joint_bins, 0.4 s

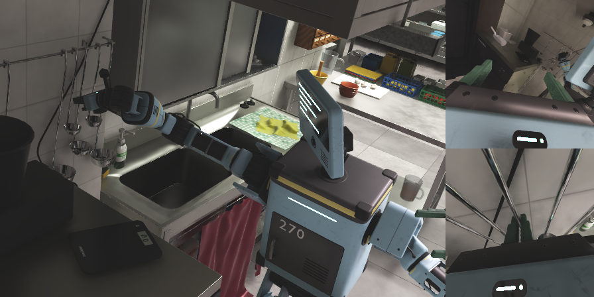R joints 141 81 -98 77 -160 98 56, 335 -819 181, 1 -93 -37, -100 -2 1, 6. L joints 46 70 39 121 -57 75 20, 274 346 257, 63 -77 -7, -74 -63 26, 110. Torso joints 507. Camera 1466 417 936, -77 -44 -46, -56 81 17

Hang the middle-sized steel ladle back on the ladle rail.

125 132 128 133 128 128 132 0 128 128 128 128 128 128 128 255 128
